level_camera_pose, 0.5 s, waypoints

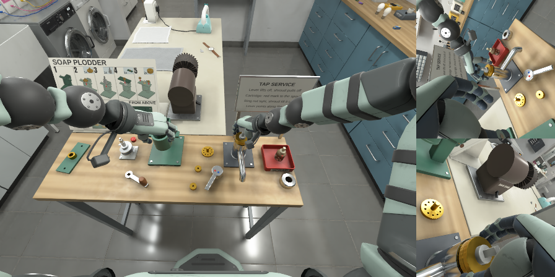R 121 525 396, -2 100 0, -51 -1 86, 53, tips 12 7 105, 20 72 106, 5 72 105, -9 33 54. L -129 385 287, -7 96 28, -97 0 -24, 40, tips 13 -13 105, 20 -65 105, 5 -66 105, -8 -33 55. Base. Head 0 53. Camera 645, 0 80 60, 100 0 0
R530631349498600500449499586053t500500500i500500500m500500500r500500500 L468596322493596528403500476040t500500500i500500500m500500500r500500500 B500500500 E500500

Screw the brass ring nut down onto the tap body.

R531631349499600500403499525043t500504500i500495500m500493500r500501501 L468596322493596528403500476041t500501500
